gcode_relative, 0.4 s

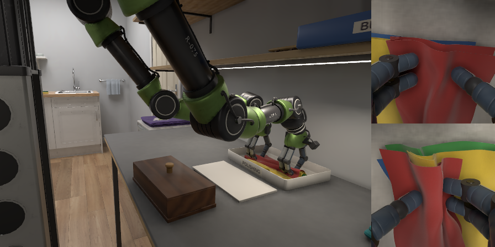R 693 -70 824, -6 0 -100, -100 3 6, 21, tips 0 -20 142, 12 16 144, -12 20 144. L 694 102 825, -5 0 -100, 100 0 -5, 34, tips 0 28 144, 12 -23 145, -12 -23 145. Base. Camera 6 -589 1147, 44 88 -20, 90 -45 1

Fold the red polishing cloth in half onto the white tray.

T1 G91 G1 X-0.6 Y0.2 Z0.1 A0.0 B0.0 C0.0 S25.6
T1 M100 (thumb) 0.0 -4.4 2.0
T1 M100 (index) 0.0 2.2 2.4
T1 M100 (middle) 0.0 1.2 1.2
T2 G91 G1 X-1.1 Y0.1 Z0.0 A0.0 B0.0 C0.0 S34.1
T2 M100 (thumb) 0.0 2.3 0.9
T2 M100 (middle) 0.0 0.1 1.3
